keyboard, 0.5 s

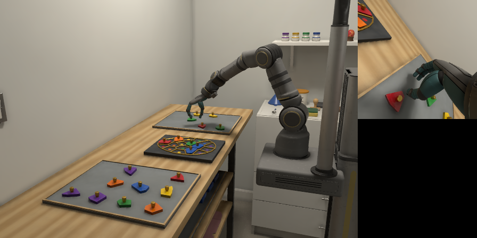R 73 446 1583, -2 100 0, -98 -2 20, 33, tips 13 17 104, 20 62 105, 5 63 105. Base. Camera 512, -1 28 96, 100 2 0

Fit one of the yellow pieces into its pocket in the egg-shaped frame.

> d70 f3 w121 q1 l1 x1
